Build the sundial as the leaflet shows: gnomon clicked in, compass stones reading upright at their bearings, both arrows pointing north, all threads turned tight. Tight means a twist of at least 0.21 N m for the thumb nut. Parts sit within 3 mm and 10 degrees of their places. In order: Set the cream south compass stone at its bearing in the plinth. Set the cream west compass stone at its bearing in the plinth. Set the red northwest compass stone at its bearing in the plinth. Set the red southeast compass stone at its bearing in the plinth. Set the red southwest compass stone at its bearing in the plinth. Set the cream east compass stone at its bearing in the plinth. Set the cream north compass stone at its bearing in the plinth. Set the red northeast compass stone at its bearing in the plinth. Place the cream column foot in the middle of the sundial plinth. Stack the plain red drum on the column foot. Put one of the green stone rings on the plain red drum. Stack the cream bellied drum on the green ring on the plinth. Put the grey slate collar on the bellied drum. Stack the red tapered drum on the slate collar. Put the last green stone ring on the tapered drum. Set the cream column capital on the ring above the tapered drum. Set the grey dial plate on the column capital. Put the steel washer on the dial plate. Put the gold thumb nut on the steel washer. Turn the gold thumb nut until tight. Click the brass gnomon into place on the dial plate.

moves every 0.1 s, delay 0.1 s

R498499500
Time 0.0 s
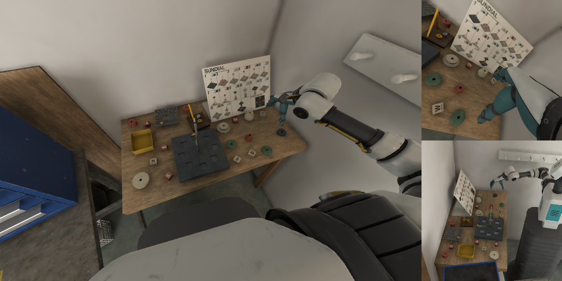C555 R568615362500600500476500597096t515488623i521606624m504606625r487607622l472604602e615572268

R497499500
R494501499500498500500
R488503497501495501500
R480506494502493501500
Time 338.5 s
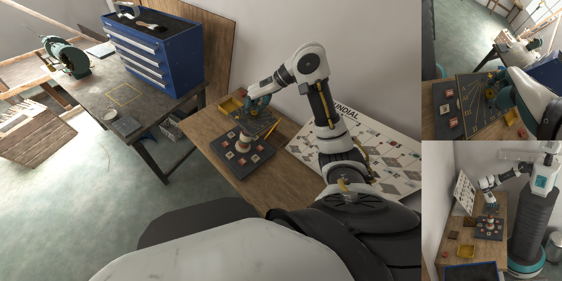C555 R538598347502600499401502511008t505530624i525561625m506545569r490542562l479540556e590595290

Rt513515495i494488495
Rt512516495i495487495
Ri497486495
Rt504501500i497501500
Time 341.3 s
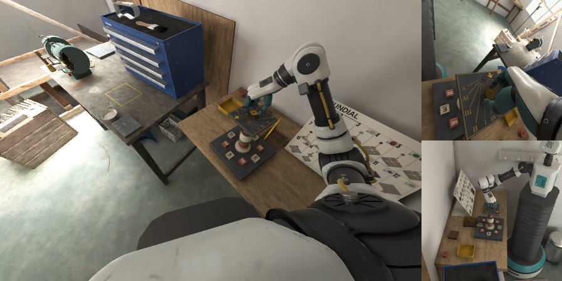C555 R538598347502600499401502511018t515524624i516569625m507545569r490542562l479540556e590595291

Rt485507500i514494500
Rt489508500i510492500
Rt498510500i502491499
Rt507513499i495487497
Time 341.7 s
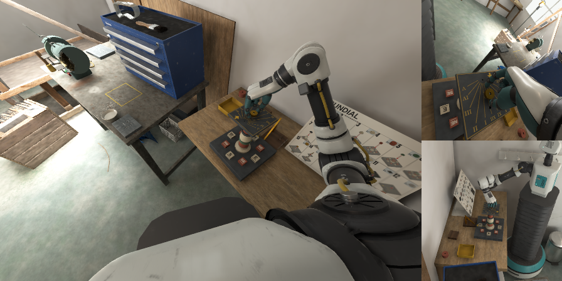C555 R538598347502600499401502511006t499532624i531561625m506545569r490542562l479540556e590595290

Rt512515498i493485496
Rt513510499i494489497
Rt513509499i494490496
Rt513509498i493490495
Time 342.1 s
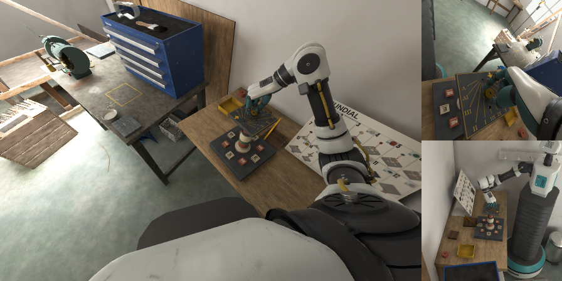C555 R538598347502600499401502511003t502533624i529558625m506545569r490542562l479540556e590595290

Rt513511497i493490495
Rt514512496
Rt513514495i494489495
Rt513515495i495488495
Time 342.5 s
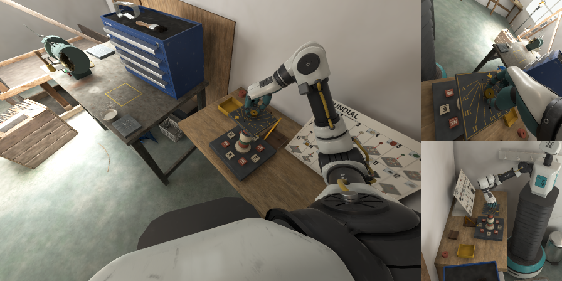C555 R538598347502600499401502511009t507529625i523562625m506545569r490542562l479540556e590595290

Ri496487495
Rt510517495i498486496
Rt503500499i497502500
Rt501497499i498505500
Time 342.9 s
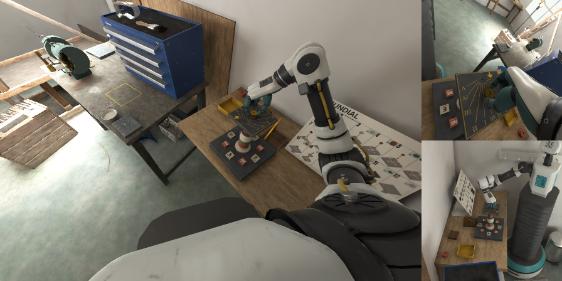C555 R538598347502600499401502511012t515527625i516564625m507545569r490542562l479540556e590595290

Rt500496499i500505500
Rt496498500i504503500
Rt490501500i510500500
Rt486506500i514495500
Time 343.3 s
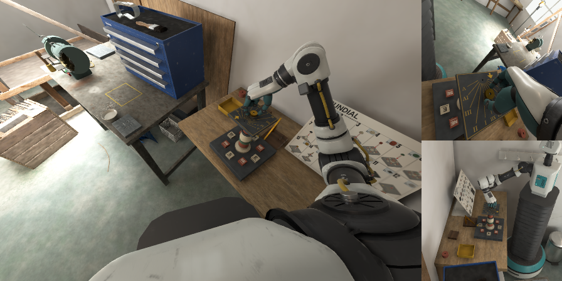C555 R538598347502600499401502511018t513523624i518569625m507545569r490542562l479540556e590595291

Rt487508500i513493500
Rt494509500i505492499
R499499499t503511500i497489498
Rt511514498i493486496
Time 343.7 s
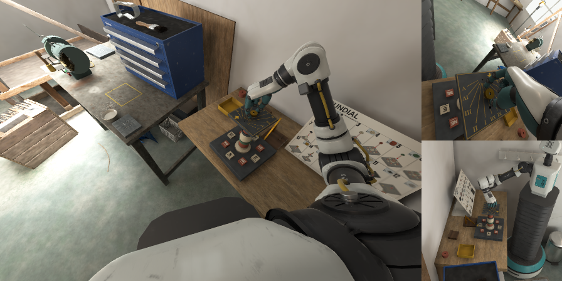C555 R538598347502600499401502511004t499533624i530559624m506545569r490542562l479540556e590595290

Rt514510499i494489497
Ri494490497
Rt513509499i494490496
Rt513511497i494489495
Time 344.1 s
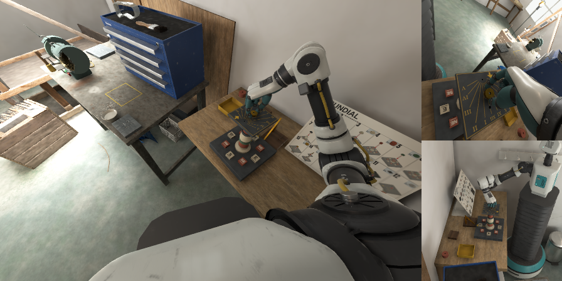C555 R538598347502600499401502511005t503532625i528559625m506545569r490542562l479540556e590595290

Rt513512496i494489495
Rt513513496i493489495
Rt514514495
Ri495487495
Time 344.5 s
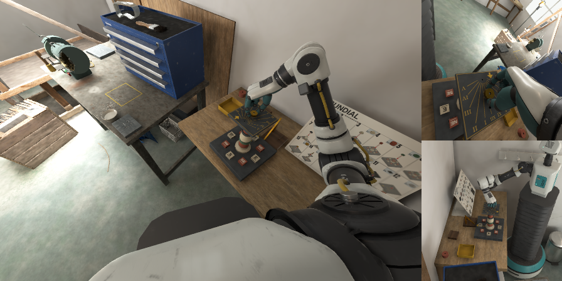C555 R538599347502600499401502511011t509528624i521563625m506545569r490542562l479540556e590595290

Rt511517495
Rt504500500i496501500
Rt502498499i498504500
Rt502496499i499506500
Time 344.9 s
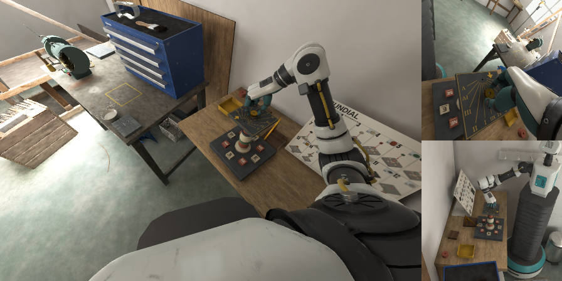C555 R538599347502600499401502511014t514526625i516565625m507545569r490542562l479540556e590595290

Rt499498500i501504500
Rt493500500i507501500
Rt487504500i513496500
Rt485507500i514493500
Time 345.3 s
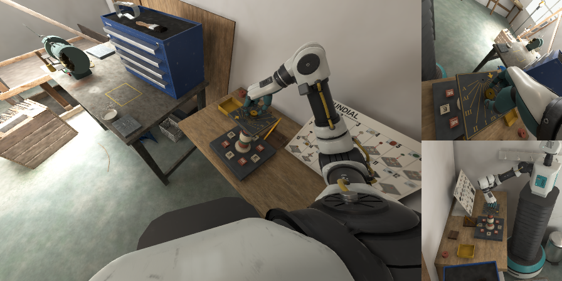C555 R538599347502600499401502511017t508525624i523568625m506545569r490542562l479540556e590595290

Rt491508500i509492500
Rt500510500i501491499
Rt508514499i494487497
Rt512515498i492486495
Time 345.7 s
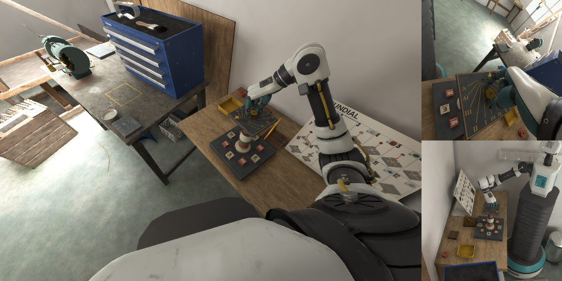C555 R538599347502600499401502511004t500533624i530559625m506545569r490542562l479540556e590595290

Rt513510499i493490496
Rt513510498
Rt513510498
Rt513512496i494489495
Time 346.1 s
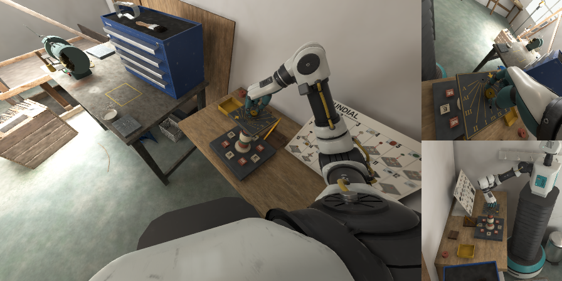C555 R538598347502600499401502511007t504530625i526560625m506545569r490542562l479540556e590595290

Rt513513496i494489495
Rt513515495i494488495
Rt512516495i495487495
Ri496486495
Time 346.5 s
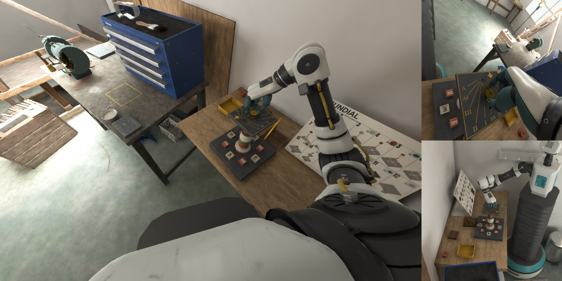C555 R538599347502600499401502511012t511528625i520563625m506545569r490542562l479540556e590595290

Rt509517494i498486495
Rt502500499i498502500
Rt500497499i499505500
Rt499497500i500505500
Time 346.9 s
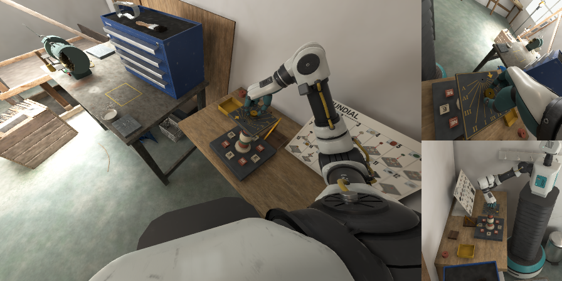C555 R538599347502600499401502511015t515525624i515566625m507545569r490542562l479540556e590595290

Rt495498500i505503500
Rt489502500i511499500
Rt485506500i514495500
Rt487508500i512493500
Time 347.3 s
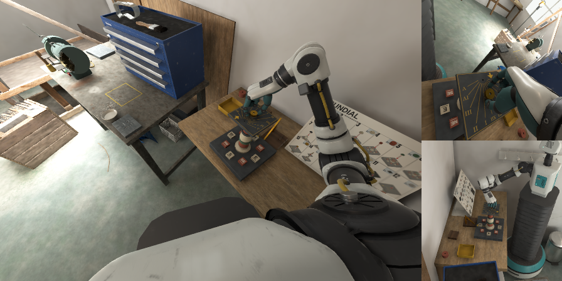C555 R538598347502600499401502511017t508525624i524568625m506545569r490542562l479540556e590595290

Rt496509499i504491499
Rt505512499i496488498
Rt511515498i492485496
Rt513510499i493489496
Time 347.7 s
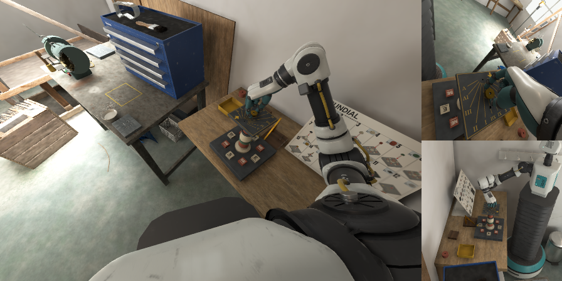C555 R538599347502600499401502511003t500533624i529558625m506545569r490542562l479540556e590595290

Rt513510499
Rt513510498i494490496
Rt513512497i494490495
Rt513513496i493490495
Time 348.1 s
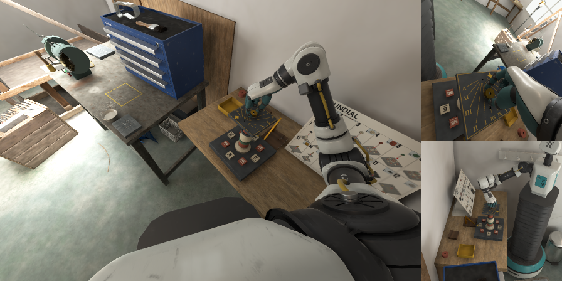C555 R538598347502600499401502511007t504530625i526560625m506545569r490542562l479540556e590595290

Rt513514496i493489495
Rt513515495i494488495
Ri496486495
Rt509517494
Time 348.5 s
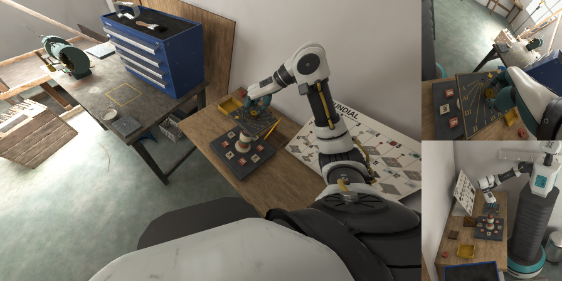C555 R538599347502600499401502511012t513527625i518564625m506545569r490542562l479540556e590595290

Rt503501499i497501500
Rt501498499i498504500
Rt501497500i499506500
Rt497498500i502504500
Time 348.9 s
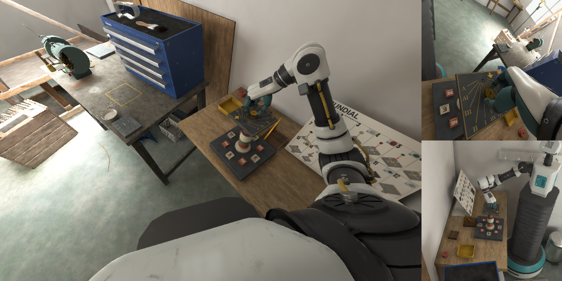C555 R538599347502600499401502511016t515525624i515566625m507545569r490542562l479540556e590595290

Rt491500500i508501500
Rt486504500i514496500
Rt486508500i514493500
Rt492509500i507492500
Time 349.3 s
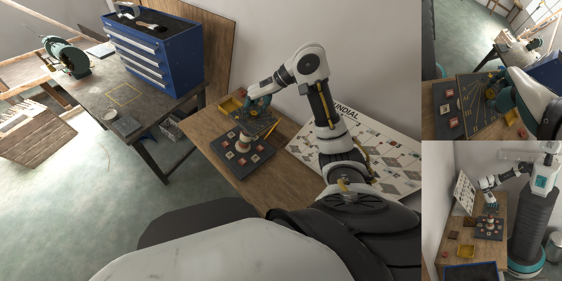C555 R538599347502600499401502511015t504526624i527567625m506545569r490542562l479540556e590595290

Rt502511499i499489498
Rt510514498i493486496
Rt512515497i493486495
Rt513510499i494489497
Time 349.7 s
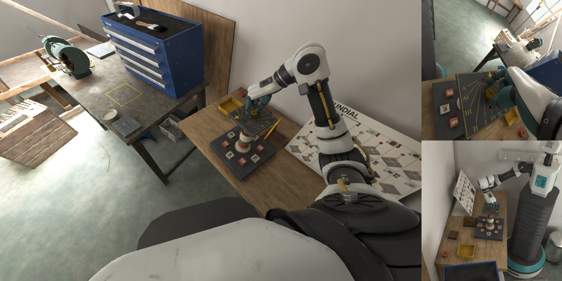C555 R538599347502600499401502511003t501534624i529559625m506545569r490542562l479540556e590595290

Ri494490496
Rt513510498i493490496
Rt514511497i493489495
Rt514512496i493489495
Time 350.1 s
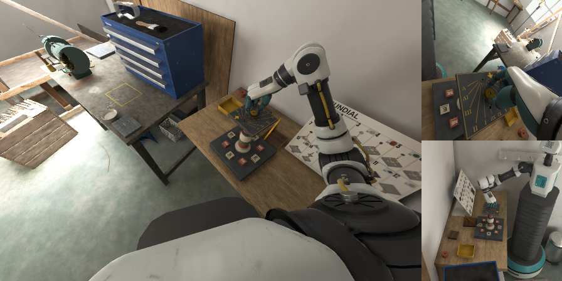C555 R538598347502600499401502511007t503531625i526560625m506545569r490542562l479540556e590595290

Rt514514495i494488495
Rt513516495i495487495
Rt511517495
hold
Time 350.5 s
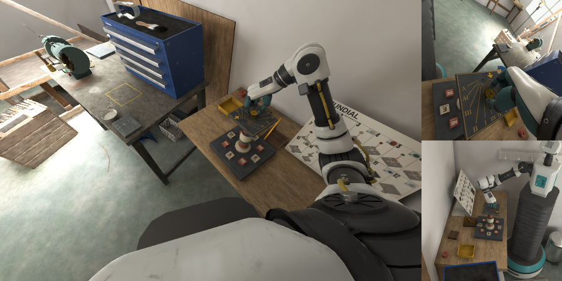C555 R538599347502600499401502511012t511527625i517564625m506545569r490542562l479540556e590595290

Rt503499499i499503500
Rt500496499i499506500
Rt499497499i501505500
Rt494499500i506502500
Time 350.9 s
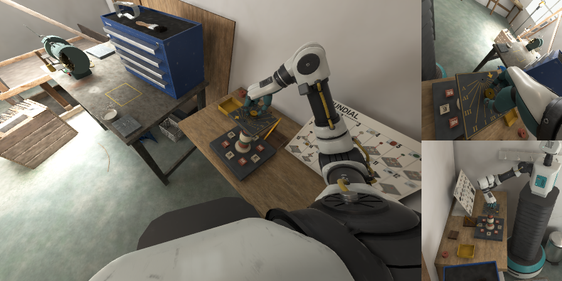C555 R538599347502600499401502511017t515524624i515568625m507545569r490542562l479540556e590595290

Rt488503500i512498500
Rt485507500i514494500
Rt489508500i510492500
Rt498510500i502491499
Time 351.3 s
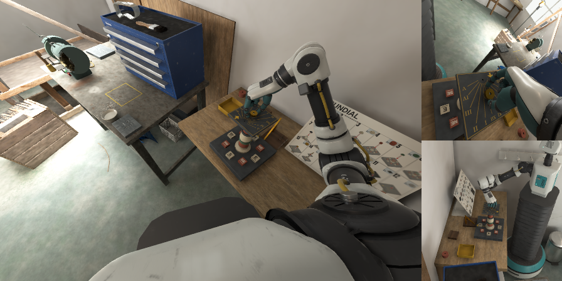C555 R538598347502600499401502511012t501528624i530565625m506545569r490542562l479540556e590595290

Rt507513499i495487497
Rt511515498i492485495
R498499499t513510499i493489497
Ri494490496
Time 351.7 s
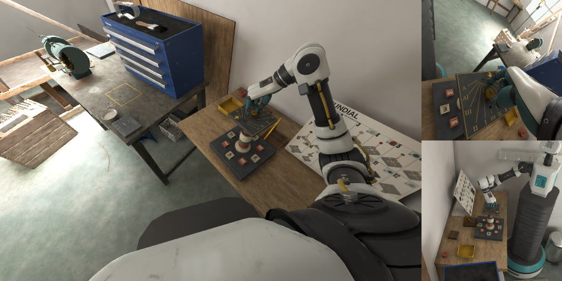C555 R538599347502600499401502511003t501534624i528558625m506545569r490542562l479540556e590595290

Rt513510498i494490496
Rt513511497i494490495
Rt514512496i493490495
Rt514514496i494489495
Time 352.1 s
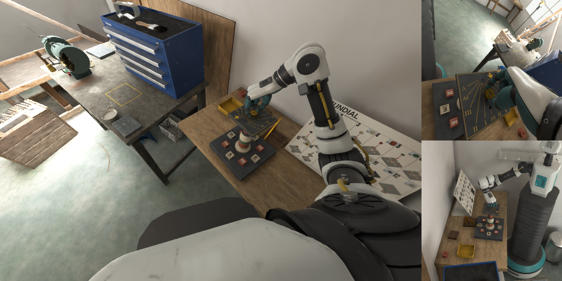C555 R538599347502600499401502511008t504530624i525561625m506545569r490542562l479540556e590595290

Rt514515495i495488495
Ri496487496
Rt510517495
Rt503501499i498502500
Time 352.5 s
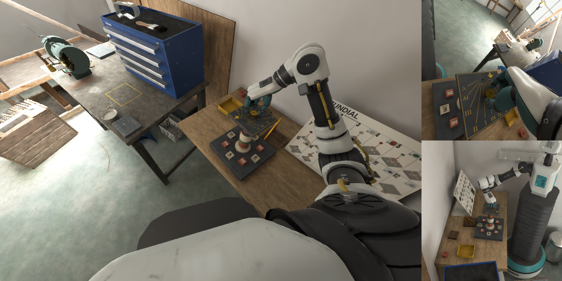C555 R538599347502600499401502511013t515527625i516564625m507545569r490542562l479540556e590595290

Rt501497499i499504500
Rt500497499i500505500
Rt496498500i504503500
Rt490501500i510500500
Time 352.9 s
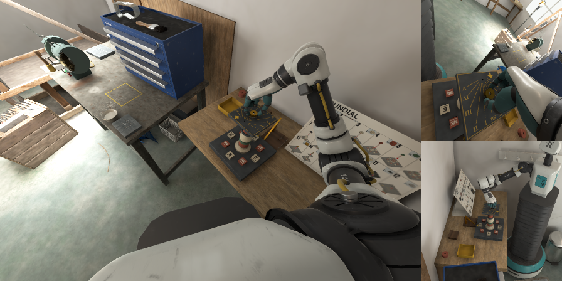C555 R538599347502600499401502511018t515524624i515568625m507545569r490542562l479540556e590595290

Rt485505500i514495500
Rt486508500i512493500
Rt494509500i506492499
Rt504512500i498489498
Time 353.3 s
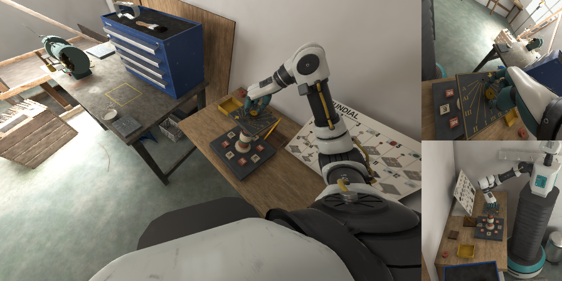C555 R538599347502600499401502511010t499529624i531563625m506545569r490542562l479540556e590595290

Rt511515498i493486496
Rt514510499i493489497
hold
Rt513509498i494490496
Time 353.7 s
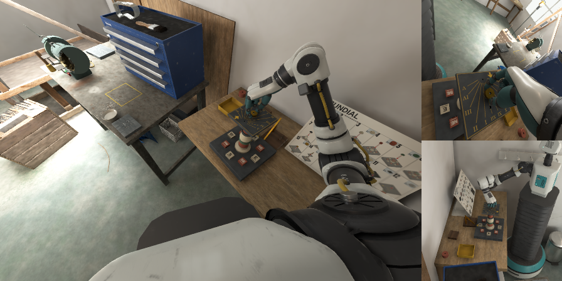C555 R538599347502600499401502511004t502533625i528559625m506545569r490542562l479540556e590595290

Rt513511497i494490495
Rt513512496i493490495
Rt513513496
Rt513515495i494488495
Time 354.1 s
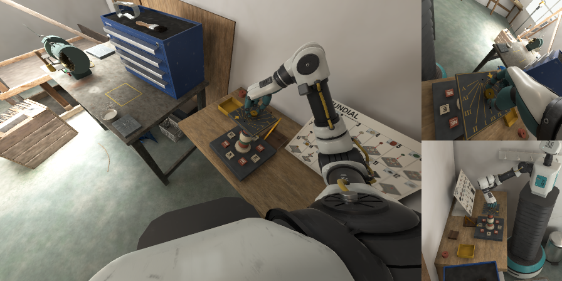C555 R538599347502600499401502511009t506529624i523561625m506545569r490542562l479540556e590595290

Rt512516495i495487495
Rt511517495
Rt504501499i497502500
Rt502499499i499504500
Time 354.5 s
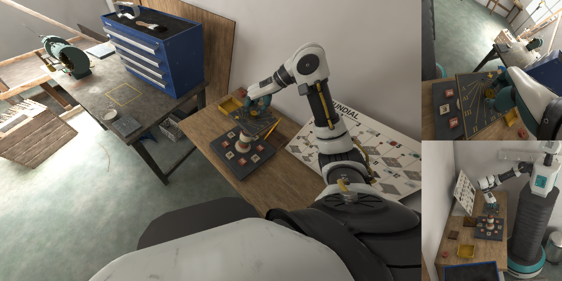C555 R538599347502600499401502511013t514526625i515564625m507545569r490542562l479540556e590595290

Rt501497499i500506500
Rt499498500i502504500
Rt492500500i507501500
Rt486504500i512497500
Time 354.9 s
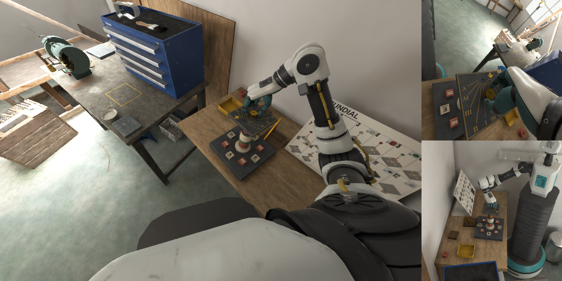C555 R538599347502600499401502511018t513524624i518569625m507545569r490542562l479540556e590595290

Rt485507500i514493500
Rt491508500i509492500
Rt500510500i501490499
Rt509514499i494487497
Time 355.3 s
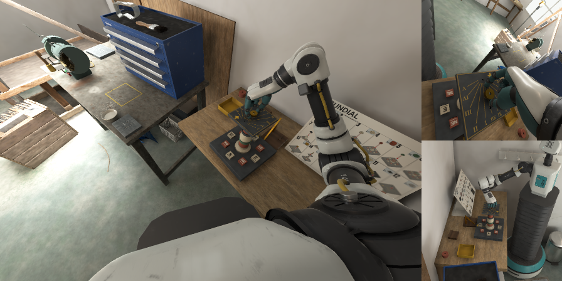C555 R538599347502600499401502511007t499531624i531562625m506545569r490542562l479540556e590595290

Rt512515498i492486496
Rt513510499i494490497
Rt513509498i494490496
Rt514510498
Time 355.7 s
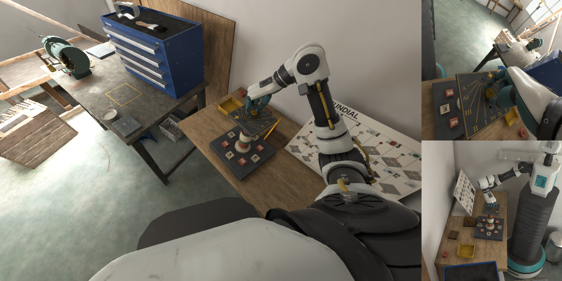C555 R538599347502600499401502511004t502533625i528559625m506545569r490542562l479540556e590595290

Rt514511497i494490495
Rt513513496i493489495
Rt513514495i493489495
Rt512516495
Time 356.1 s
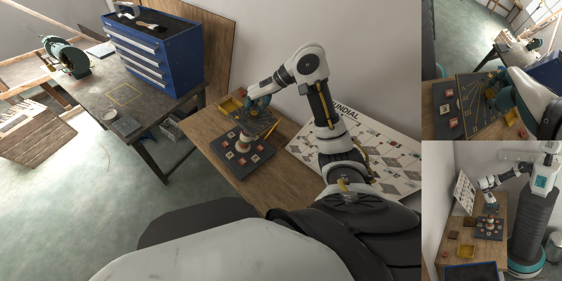C555 R538599347502600499401502511010t507529625i522562625m506545569r490542562l479540556e590595290

Rt511517495i497487495
hold
Rt503500499i497503500
Rt501497499i498505500
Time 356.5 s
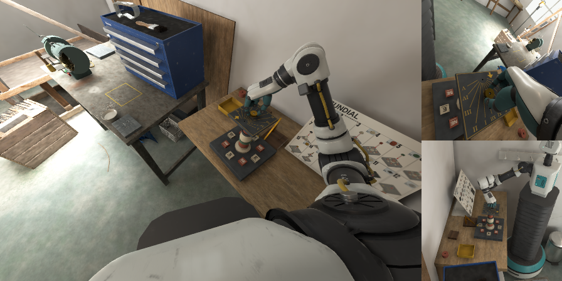C555 R538599347502600499401502511013t514527625i516564625m507545569r490542562l479540556e590595290

Rt500496499i499505500
Rt496498500i505503500
Rt489502500i511499500
Rt485506500i514495500
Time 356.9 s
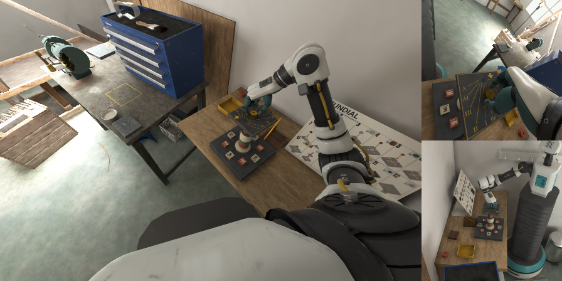C555 R538599347502600499401502511018t510524624i521569625m507545569r490542562l479540556e590595290

Rt487508500i512493500
Rt496509500i504491499
Rt506513499i497488497
Rt512515498i492485496
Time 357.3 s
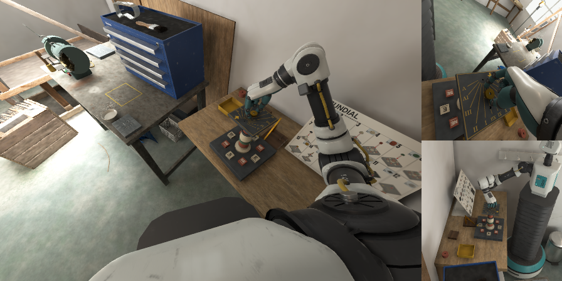C555 R538599347502600499401502511005t499532624i531560625m506545569r490542562l479540556e590595290

Rt514510499i494489497
Ri494490497
Ri494490496
Rt513511497i493490495
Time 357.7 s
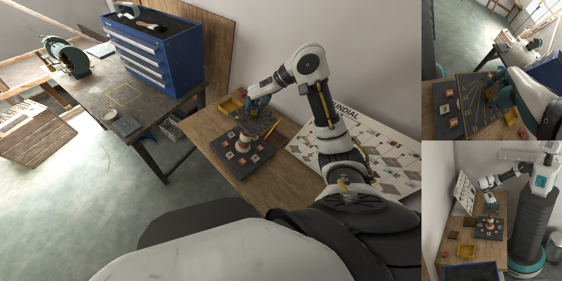C555 R538599347502600499401502511005t503532625i528559625m506545569r490542562l479540556e590595290

Rt514512496i493490495
Rt514513496i493489495
Rt513515495
Rt512516495i496487495
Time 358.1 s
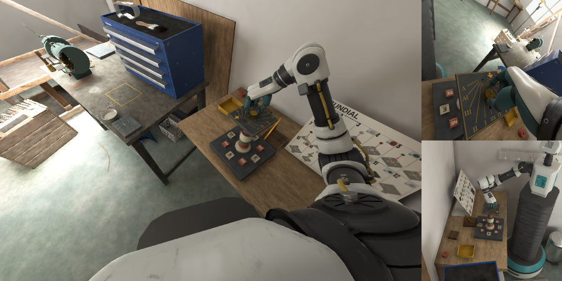C555 R538599347502600499401502511011t508528625i521563625m506545569r490542562l479540556e590595290

hold
Rt504501499i496502500
Rt502498499i498504500
Rt502497499i499506500
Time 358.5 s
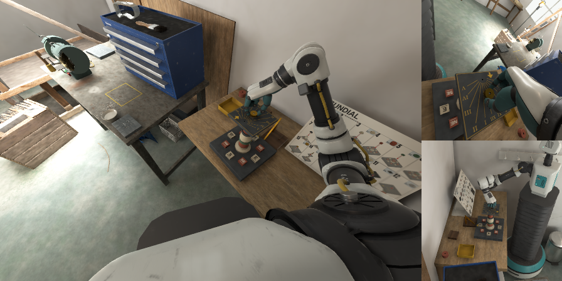C555 R538599347502600499401502511014t514526624i515565625m507545569r490542562l479540556e590595290

Rt498498500i503504500
Rt492500500i509501500
Rt486504500i514496500
Rt485508500i513493500
